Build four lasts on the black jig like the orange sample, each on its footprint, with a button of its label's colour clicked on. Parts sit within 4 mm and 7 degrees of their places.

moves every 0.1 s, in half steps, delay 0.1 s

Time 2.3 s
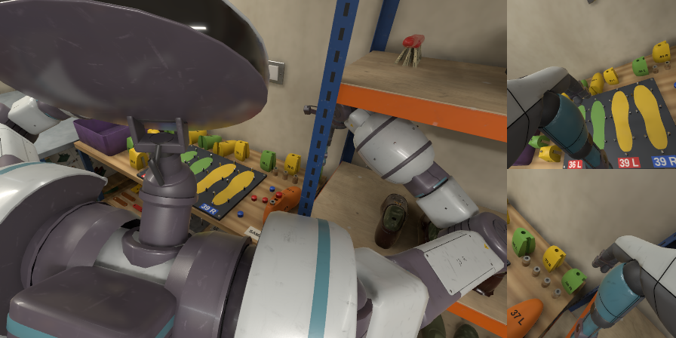C534 R567612448500600499525501597119t521486652i530630654m506630655e626604339 L452591440500600499474499403119t522514652i530370654m506370654e338579402

hold
R505502497500500497500t500503501i500498501m500499500
R512504489503498493500t500511503i500493502m500496500
R521508478505496489500t500502501i500498501m500497500
R531510468504494485500t500499500m500499500
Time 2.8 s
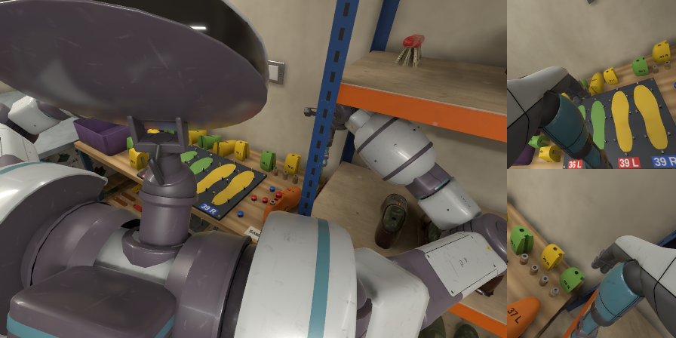C534 R569612446503600500524499597113t521493654i530625655m506628654e627604338 L452591441500600499474499403119t522514652i530370654m506370654e338579402

R535510463506496484500t500497499
R537510462507496485500t500505501i500497501m500498500
R539512461508498487500t500501500i500499500
R540510460509498489500t500505501i500497501
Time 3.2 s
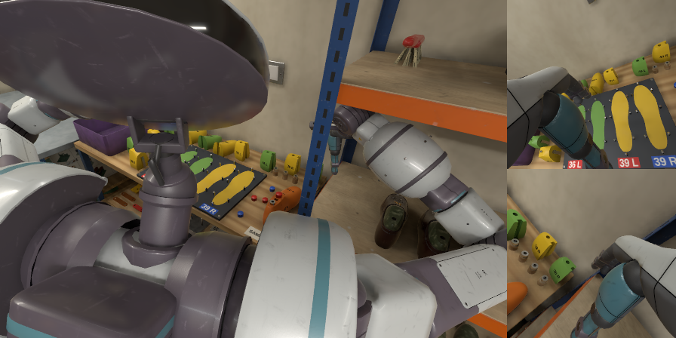C534 R576614439514599505520492598112t521493654i530625655m506626654e631603328 L452591440500600499474499403119t522514652i530370654m506370654e338579402

R539508458510500493500t500519503i500489502m500494501
R539506458512502499500t500500499i500504499m500498500
R534502462513506508500t500496498i500504498m500497500
R526496467514508517500t500492498i500503498
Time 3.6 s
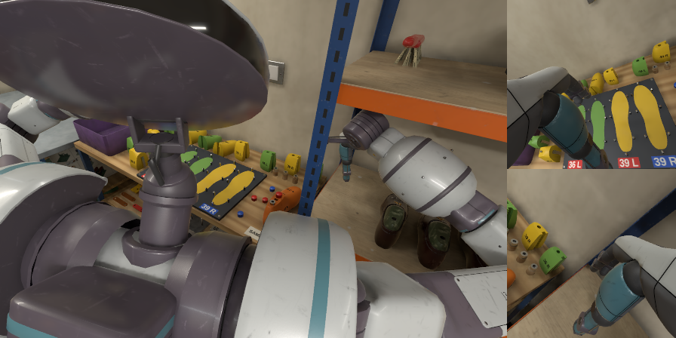C534 R585616431517598513521484596101t521500655i530621656m506622655e636600312 L452591440500600499474499403119t522514652i530370654m506370654e338579402

R516494477514508524500t500499500m500497500
R510492486514508527500t500502500i500498500m500499500
R501490492512508528500t500517502i500492502m500495500
R498488497511510529500t500500499i500499500m500499500
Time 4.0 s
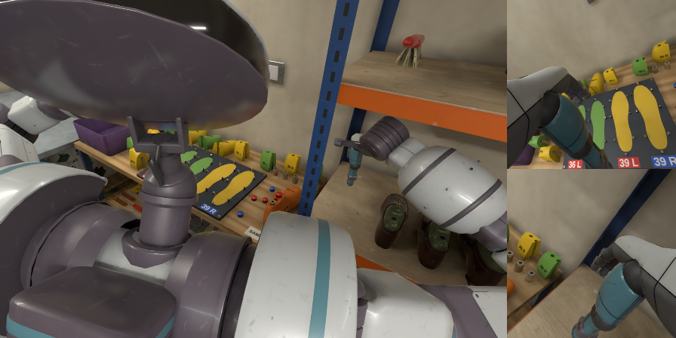C534 R587614427502597522530478593102t521498654i530620655m506620655e639597297 L452591440500600499474499403119t522514652i530370654m506370654e338579402

R493490500511510529500t500499499i500499499m500497500
R491488501512508528500m500498500
R488490501512506528500t500501500i500498500m500497500
R490488502512508528500t500507501i500497501
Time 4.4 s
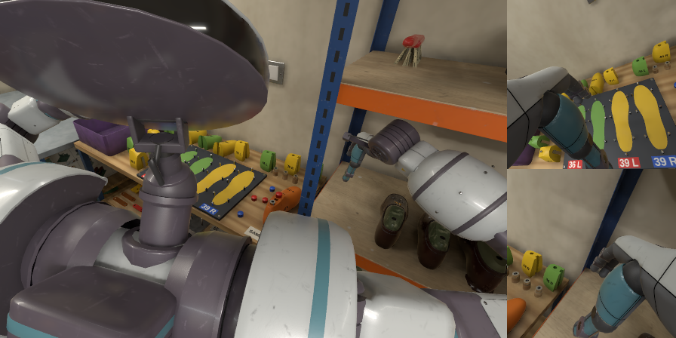C534 R585612427485594530540478589096t521500653i530617655m506616655e640595291 L452591440500600499474499403119t522514652i530370654m506370654e338579402

R486488505512508528500t501522500i500487501m500493499
R485488506512508528500t500501500i500498500m500497500
R485490506513508525500t500495499i500500499m500498500
R485490506513508525500t500493499i500501499m500499500
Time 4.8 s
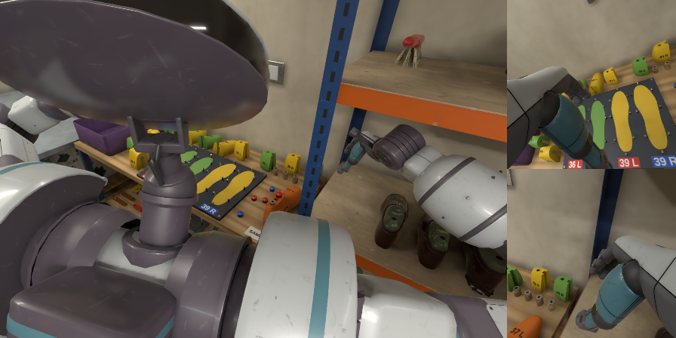C534 R581609429469587539549479585081t522510654i530611656m506612654e640594286 L452591440500600499474499403119t522514652i530370654m506370654e338579402

R485488506514508527500m500498500
R485488506516508526500i500501500m500499500
R487492502512506521500t500501500i500498500m500498500
R492494499509504513500t500505500m500499500
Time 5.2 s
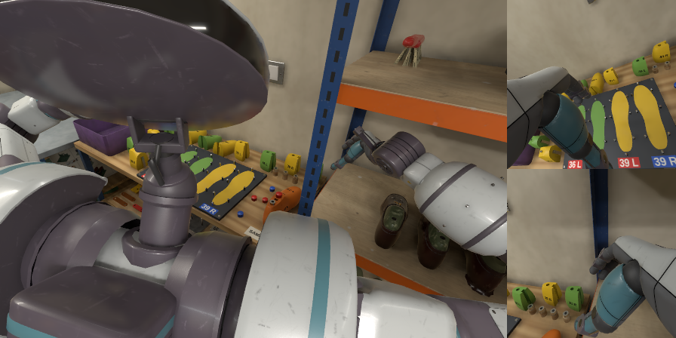C534 R578606430457576549557481580084t522507653i530611655m506610654e640594283 L452591440500600499474499403119t522514652i530370654m506370654e338579402

R497494500506502508500t500512500i500493500m500497500
Rt499500500i500499500m500499500
Rt500496500
Rt500494500
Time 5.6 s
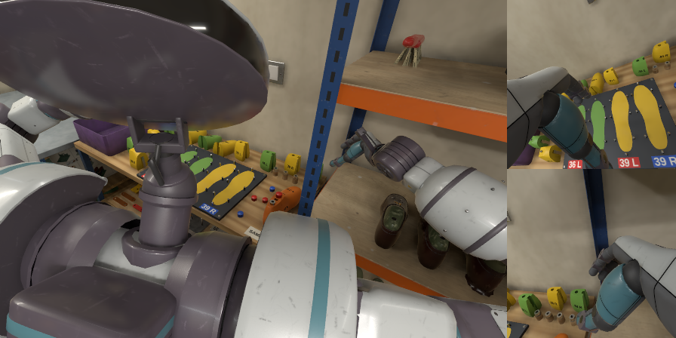C534 R577605430454572552560481578075t521512653i530607655m506608654e640593281 L452591440500600500474499403119t522514652i530370654m506370654e338579402

hold
B499501497
B496505490
B493511480
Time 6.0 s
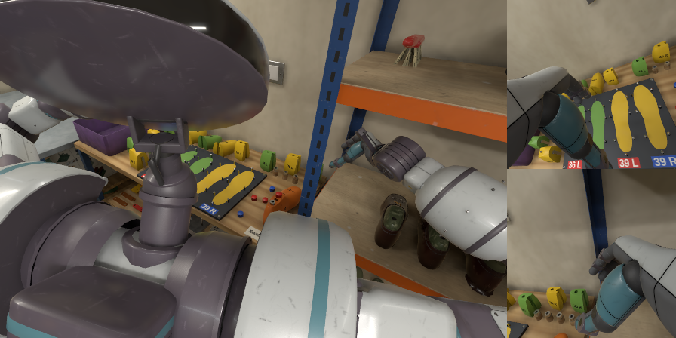C534 R577606430454572552560481578079t521508653i530608655m506608654e640593280 L453591440500600499474499403119t522514652i530370654m506370654e338579403

R498498497 B489517469
B486522459
B483527451
B481531443
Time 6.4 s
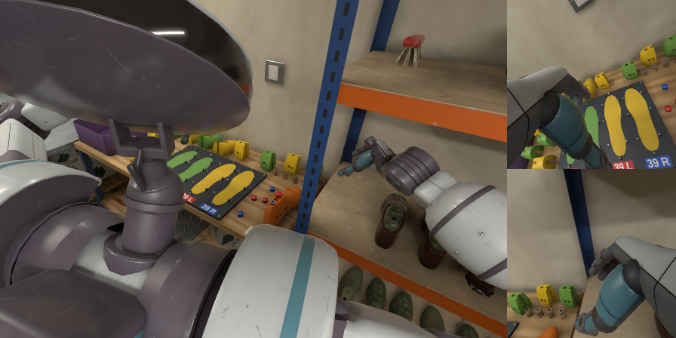C534 R583605416459572556567481572079t521508653i530608655m506608654e633593264 L459591438500600499465499406119t522514652i530370654m506370654e341579410

B478534436
B477537431
B476539428
B476541426
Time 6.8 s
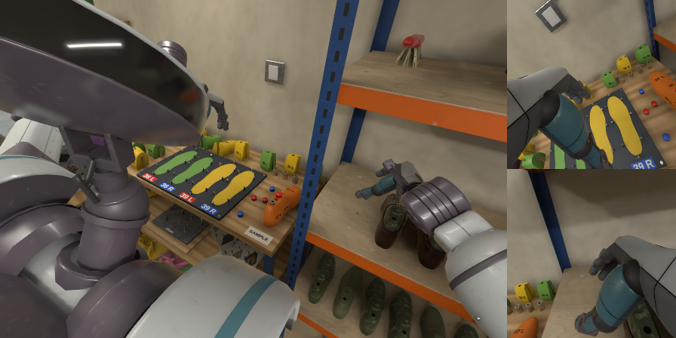C534 R589605387470572563579481559079t521508653i530608655m506608654e612593231 L472591432499600500448499414119t522514652i530370654m506370654e350579425

B475541425
B476540426
B476539428
B478537432
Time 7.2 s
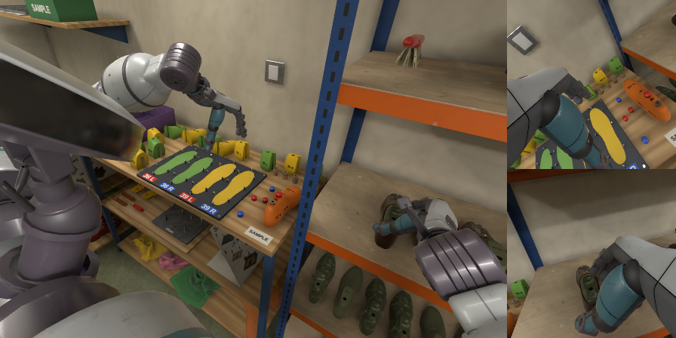C534 R590605354484572568589481541079t521508653i530608655m506608654e579593196 L485591422499600500432499427119t522514652i530370654m506370654e365579441

B479534438
B482529445
B484525453
B487520462
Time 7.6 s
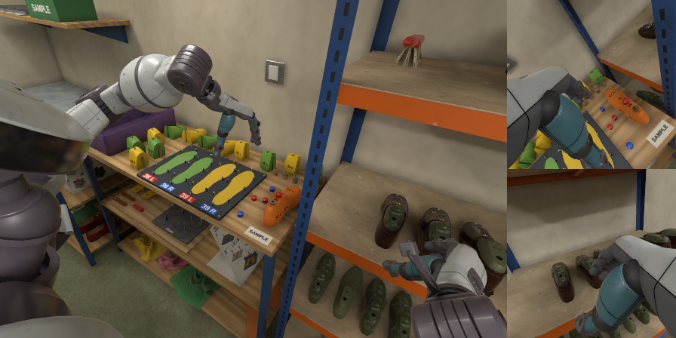C534 R585605328496572570595481525079t521508653i530608655m506608654e546593173 L493591413499600500420499440119t522514652i530370654m506370654e379579453

B490515472
B494509482
B497504492
hold
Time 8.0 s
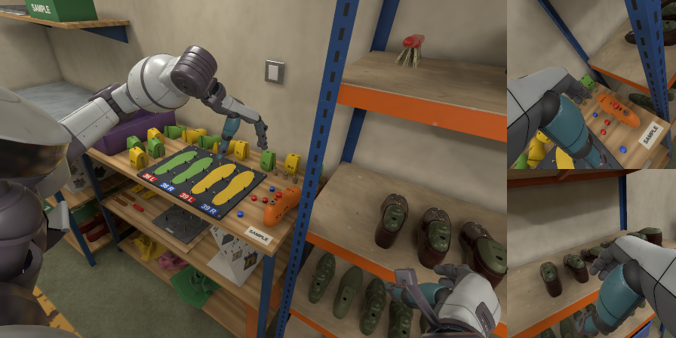C534 R582605317501572570597481518079t521508653i530608655m506608654e529593164 L497591408499600500416500446119t522514652i530370654m506370654e387579457

hold
hold
hold
hold
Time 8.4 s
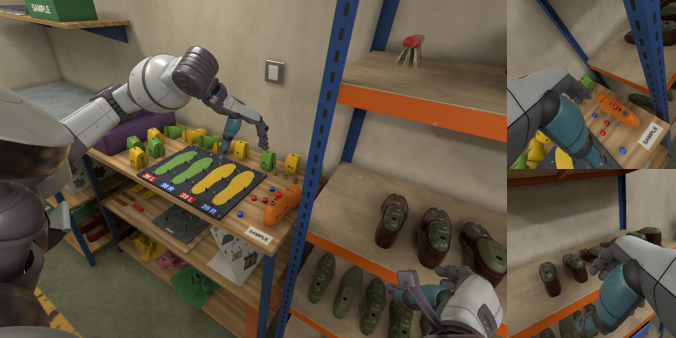C534 R582606317501572570597481518079t521508653i530608655m506608654e528593163 L497591408499600500416499446119t522514652i530370654m506370654e387579457

L503500515499498498500t500498501i500502501m500501500
L509500530499496498500t500489503i500507502m500504501
L516500550497494500500t500498501i500502501m500503500
L519500562496492498500t500489502i500506501m500503500
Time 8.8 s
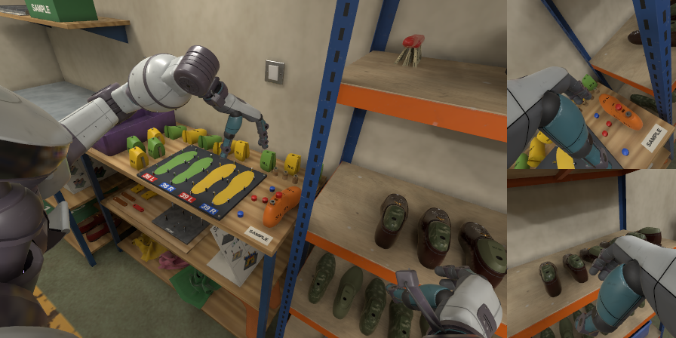C534 R582605317501572570597481518079t521508653i530608655m506608654e528593163 L498591412500600499417500444114t522508654i530375655m506372655e386579457

L522500570495490496500t500474503i499516503m500508500
L522500573497490495500t500500499i500501500m500502500
L522500573497490495500t500508497i500497498m500503499
L520500574498490497500t500510499i500496499m500502500
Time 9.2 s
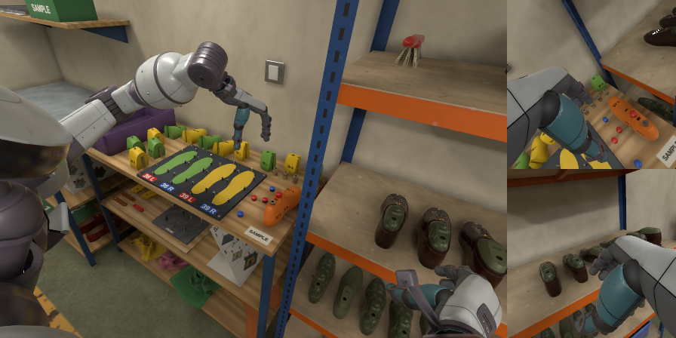C534 R582605317501572570597481518079t521508653i530608655m506608654e528593163 L503591426502600496421499439097t522497655i529382656m506377655e383581457

L522500573498490497500t500481502i500513501m500510500e488502501
L522500573497490495500t500498499i500500499m500502500e494496499
L522500573497490495500t500506498i500498499m500503500
L522500573497490495500t500509498i500498499m500502500
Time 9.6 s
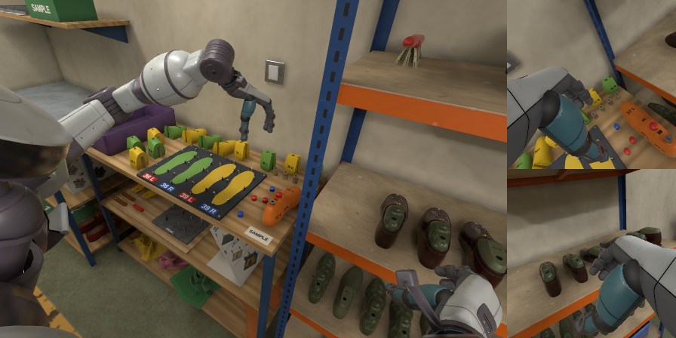C534 R582605317501572570597481518079t521508653i530608655m506608654e528593163 L508591443505600493426499433095t521499654i530383655m506383654e382581457

L522502573497490495500t500501499m500504500
L522500573497490495500t500496499m500505500
L522500573499490496500i500503500m500504500
L522500573499490496500t500496500m500504500
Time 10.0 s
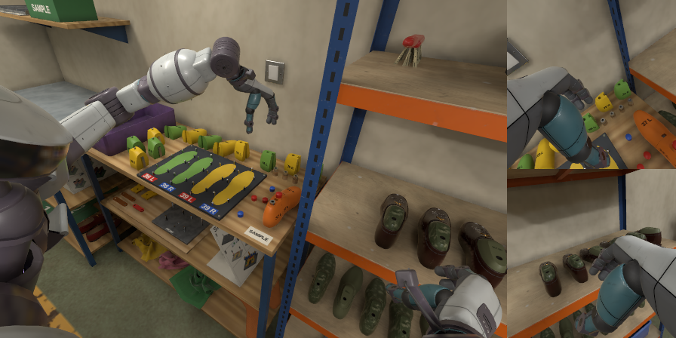C534 R582605317501572569597481518079t521508653i530608655m506608654e528593163 L512591458508599490430499428090t521498653i529386655m506389655e383583457

L522500573498490494500t500495500i500503500m500504500
L522500573497490495500t500495500i500504500m500505500e510498500
L522504573497490495500t500495500m500504500
L522508573499490496500t500495500i500504500m500504500
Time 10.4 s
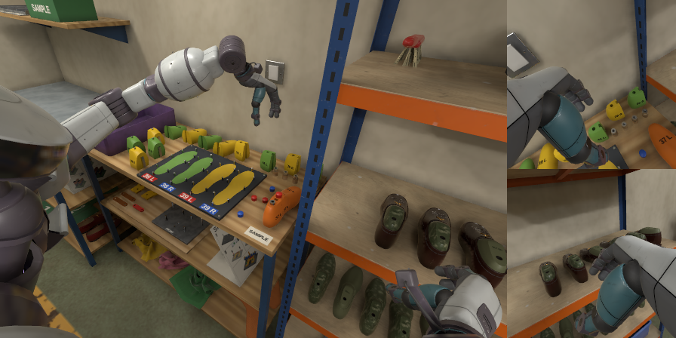C534 R582605317501572570597481518079t521508653i530608655m506608654e528593163 L517591471511599488435499424081t521493653i529390655m506393655e386583457

L522518573499490496500t500495500m500504500
L522532570499490496500t500496500i500504500m500505500
L520562564498492494500t500496500
L517590552499494496500t500496500i500503500e496530498
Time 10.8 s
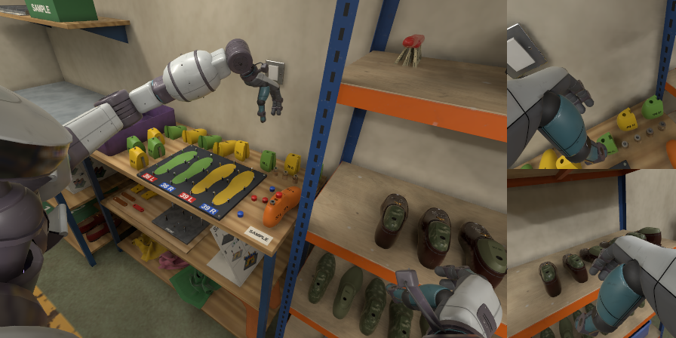C534 R582605317501572570597481518079t521508653i530608655m506608654e528593163 L521596485515598488440499420071t521488653i529394655m506399655e390584457

L508610533500496497500i500503500e486534498
L503616515i500503500e481536497
L501616502t500497500i500501500m500501500e478536496
L502604499t501488499i500507499m500504499
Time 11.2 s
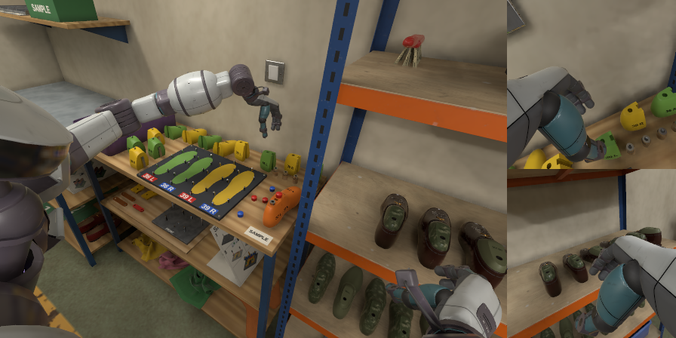C534 R582605317501572570597481518079t521508653i530608655m506608654e528593163 L523618492516598488442499419065t522484653i529397655m506400655e388591456

L500582500t500501500i501502500m499500500
L500554500m500498500
L500528500
Lm500499500
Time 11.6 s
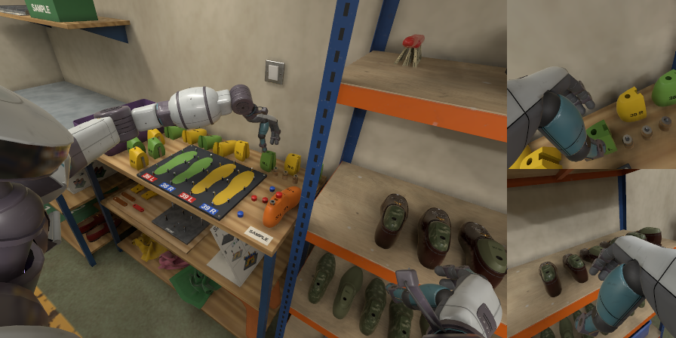C534 R582605317501572570597481518079t521508653i530608655m506608654e528593163 L523633491517598488442500419063t521483653i530400655m506400654e385597456

hold
hold
hold
L500516500
L500536500
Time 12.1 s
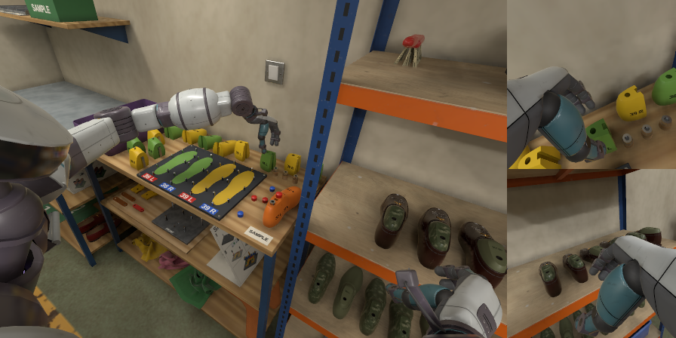C534 R582605317501572570597481518079t521508653i530608655m506608654e528593163 L523634491517598488442500419064t521484653i530400655m506399654e385597455

L500562500
L500574500t500499500i500501500m500501500
L500574500t500495500i500503500e498518497
L500560500t500498500i500501500m500501500
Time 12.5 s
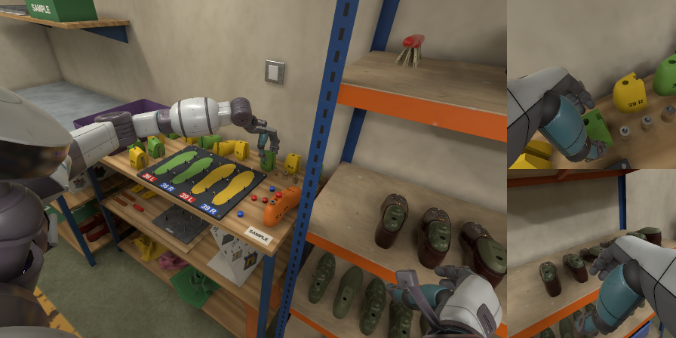C534 R582605317501572570597481518079t521508653i530608655m506608654e528593163 L523646491517598488442500419064t521484653i530400655m506400654e384601455

L500538500500500500500t500495500i500503500m500502500
L502522499t500501500i500500499m500501500
L500508500
Li500499500
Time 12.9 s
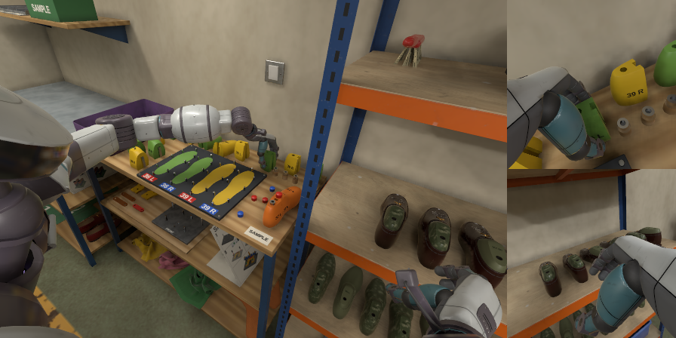C534 R582605317501572570597481518079t521508653i530608655m506608654e528593163 L523654491517598488442500419059t521481653i530402654m506401654e384603454

hold
Lt500498500i500502500m500502500
Lt500495500i500505500m500505500
hold
Lt500496500i500505500m500505500
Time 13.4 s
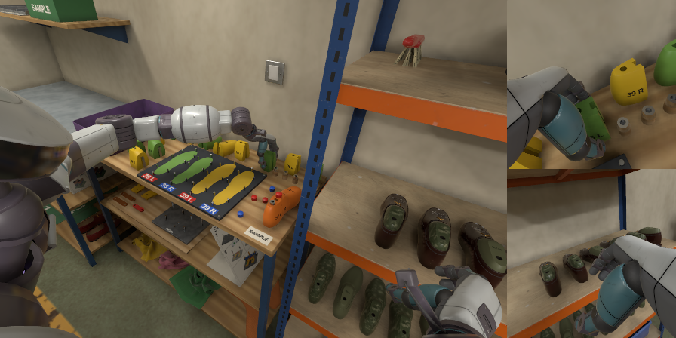C534 R582605317501572570597481518079t521508653i530608655m506608654e528593163 L523654491517598488442500419056t521480653i530404654m506404654e384604454

Lt500496500i500499500m500505500
Lt500501500m500505500
Lm500505500
Lt500499500i500501500m500499500
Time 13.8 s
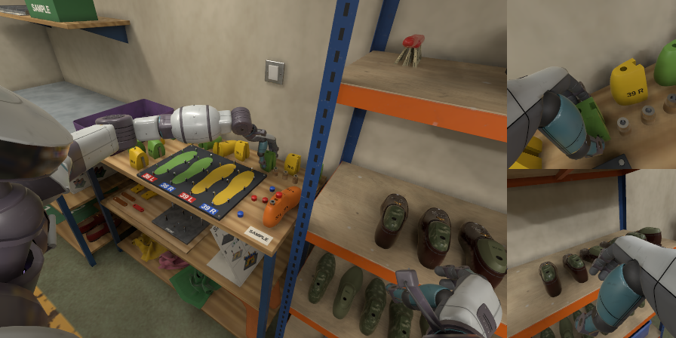C534 R582605317501572570597481518079t521508653i530608655m506608654e528593163 L523654491517598488442500419050t521478653i530404655m506410654e384604454

Lt502478496i499514498m500505498
Lt504458488i499527494m500512496
Lt506447479i499535489m501518493
Lm501518494
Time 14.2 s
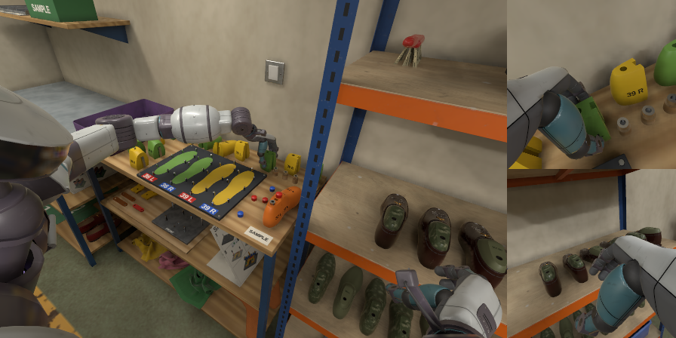C534 R582605317501572570597481518079t521508653i530608655m506608654e528593163 L523654491517598488442500419045t521475653i530406654m506411654e384604454

Lt506448479i500537488m501520493
hold
hold
L499478498
L493454497500498500500
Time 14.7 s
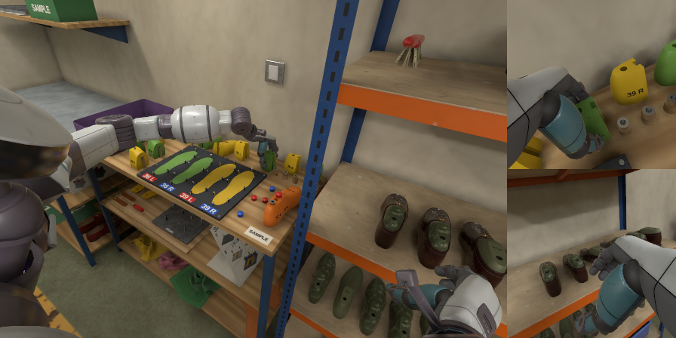C534 R582605317501572570597481518079t521508653i530608655m506608654e528593163 L523653491516598487442499419044t522474653i530407654m506412654e384603454

L468426496500488500500
L435420491500476500500
L403436487500462500500e422460501
L378466483500452500500
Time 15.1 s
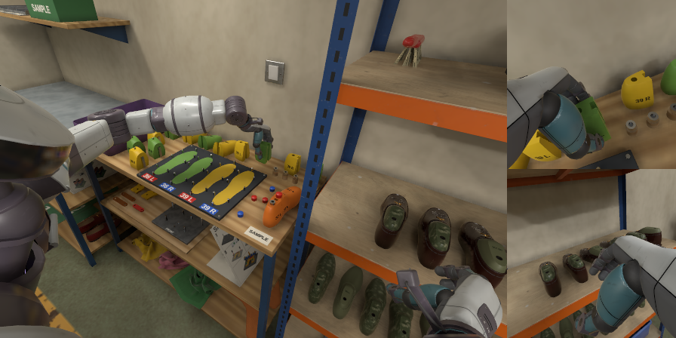C534 R582606317501572570597481518079t521508653i530608655m506608654e528593163 L515640490518598490451500413044t522474653i530407654m506412654e379599455

L365490482498446501500
L364500480498446501500
L365502482498446501500
L365500482500446503500
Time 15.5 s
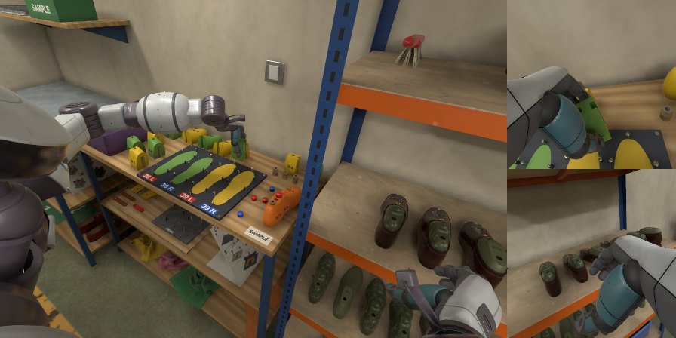C534 R582605317501572570597481518079t521508653i530608655m506608654e528593163 L488637487522598497486500401044t522474653i530407654m506412654e359593453

L364500480498446504500
L364500480498446504500
L365502482498446501500
L365502482500446503500
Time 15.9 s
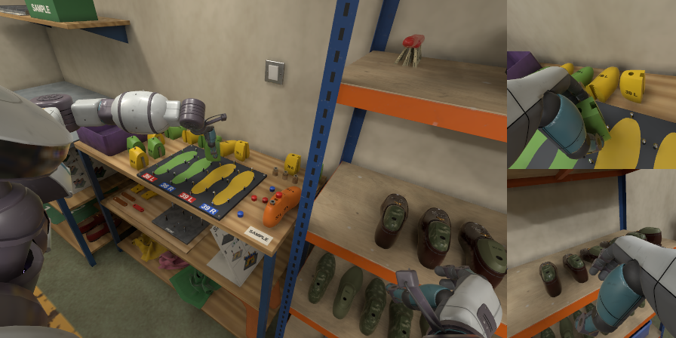C534 R582605317501572570597481518079t521508653i530608655m506608654e528593163 L458637483521598506529500404044t522474653i530407654m506412654e338583446

L365502482498444504500
L365500482498444504500
L365500482498446501500
L367502481498446501500e438456460
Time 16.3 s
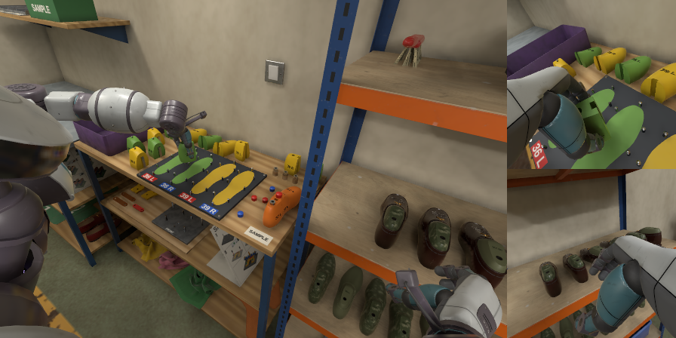C534 R582605317501572570597481518079t521508653i530608655m506608654e528593163 L434638480517598513559500419044t522474653i530407654m506412654e328576441

L378508483498450504500
L396516487498456504500
L433530491498472504500
L468536496498486501500
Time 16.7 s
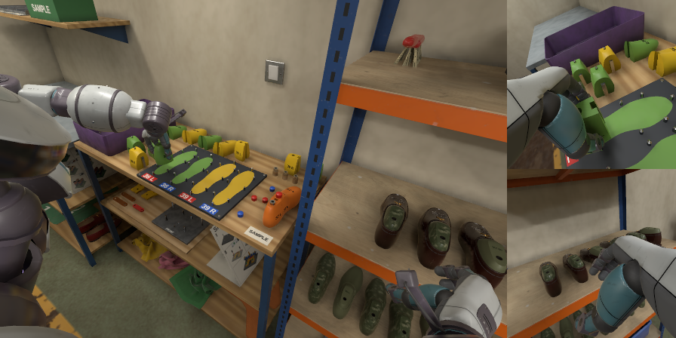C534 R582605317501572570597481518079t521508653i530608655m506608654e528593163 L410640478512598517582500442044t522474653i530407654m506412654e316568434

L492526499
hold
hold
hold
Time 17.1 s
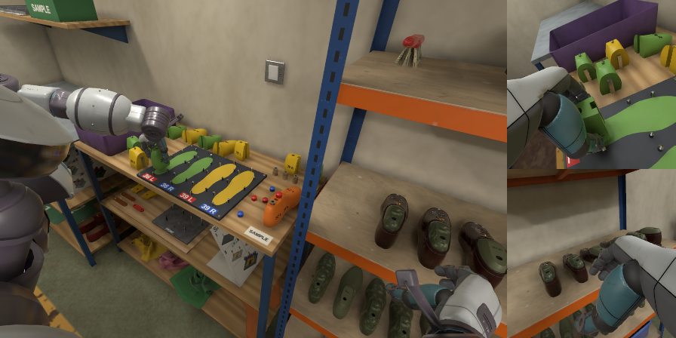C534 R582605317501572570597481518079t521508653i530608655m506608654e528593163 L408644478512598517583500445044t522474653i530407654m506412654e315567433

L499510498
L498520497
L496526498
L497524500
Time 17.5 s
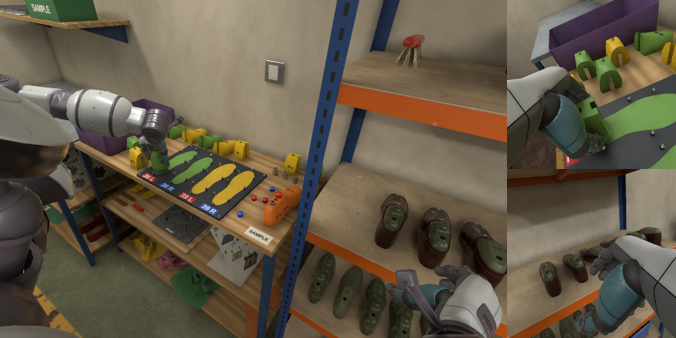C534 R582605317501572570597481518079t521508653i530608655m506608654e528593163 L408647477511598517583500445044t522474653i530407654m506412654e316567433

L500518500
L502512499
L502506499
L500502500
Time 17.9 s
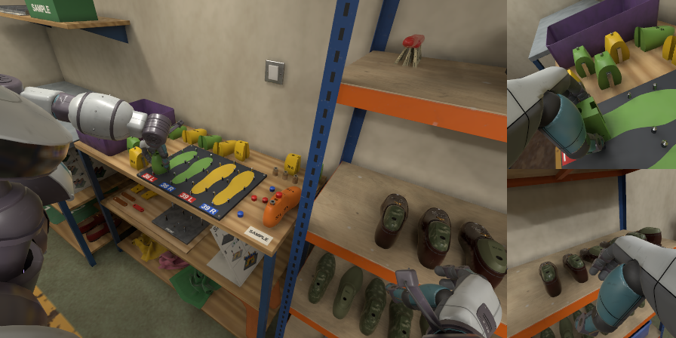C534 R582605317501572570597481518079t521508653i530608655m506608654e528593163 L408650477511598517583500445044t522474653i530407654m506412654e316567433

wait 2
L500502500t502472493i500519496m500510497
Lt500501500i500501500m500501500
Li500499500m500499500
hold
Lt500499500i500499500m500499500
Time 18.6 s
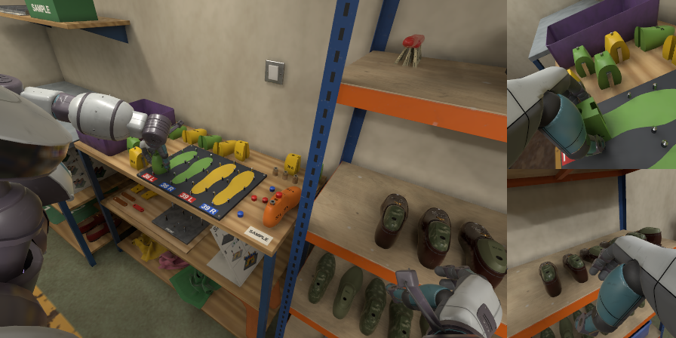C534 R582605317501572570597481518079t521508653i530608655m506608654e528593163 L408650477511598517583500445048t521477653i530406654m506411654e316567433

L498498501i500499500m500499500
L498480501t500503500i500495500m500495500
L500456500t500507499i500492500m500492500
L506426501500502500500t500506500i500495500m500495500
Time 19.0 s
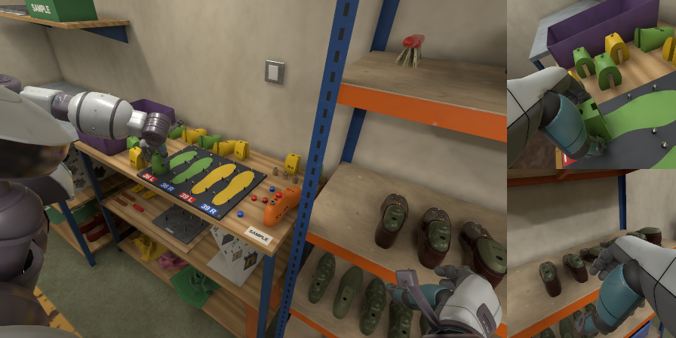C534 R582605317501572570597481518079t521508653i530608655m506608654e528593163 L408648477511598517583500445054t521478653i530401655m506407654e316567433

L513408505498508501500t500502500
L539402517497520502500i500501500
L566414527497534502500i500502500m500499500
L591442539495546503500t500499500i500501500
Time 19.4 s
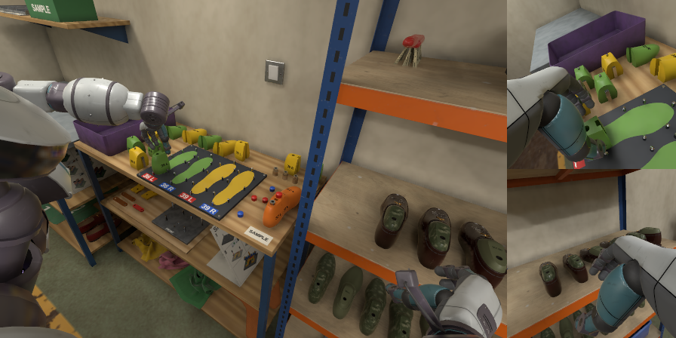C534 R582605317501572570597481518079t521508653i530608655m506608654e528593163 L413630479512598515578500437061t521482653i530398655m506403654e315566432

L605470546495554506500t500501500i500503500m500498500
L615490549496560505500m500499500
L618498550498560504500i500501500m500499500
L616500548499560506500t500501500m500499500
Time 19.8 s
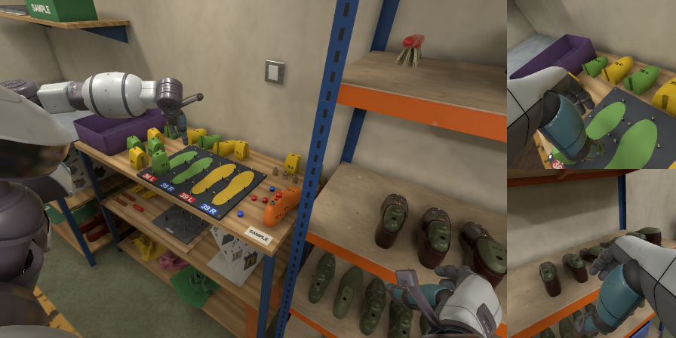C534 R582605317501572569597481518079t521508653i530608655m506608654e528593163 L434624488512599506549499413061t521482653i530401655m506401654e325573440

L616500548499560506500t500502500i500499500m500498500
L616502548500560507500m500499500e569536532
L616502548502560506500i500499500m500499500
L616500548502560506500i500499500
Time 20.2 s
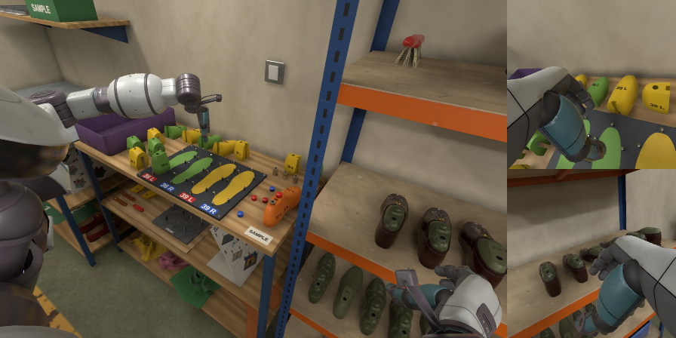C534 R582605317501572569597481518079t521508653i530608655m506608654e528593163 L457624497507600499509499400063t521484653i530400655m506400654e340582447

L618502547502560506500t500502500i500498500m500498500
L618502547503560505500
L614508545505560504500e584522519
L596526540504550502500
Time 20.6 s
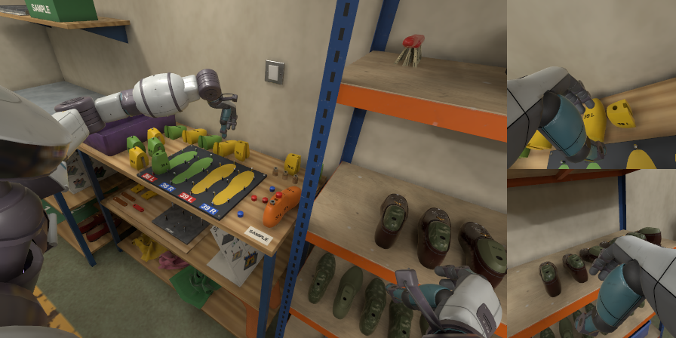C534 R582605317501572569597481518079t521508653i530608655m506608654e528593163 L481624506501600498467498406067t521486653i530399655m506398654e358589453

L574546529504538502500
L541552517503522500500
L517544507
L501526502
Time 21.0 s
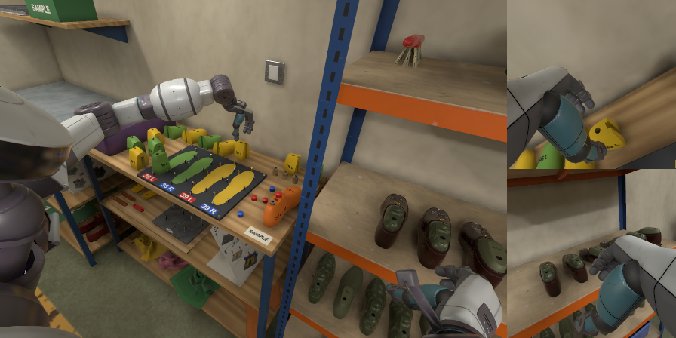C534 R582605317501572569597481518079t521508653i530608655m506608654e528593163 L494632511498600499446498416067t521486653i530398655m506398654e370593455

hold
hold
L500502500
hold
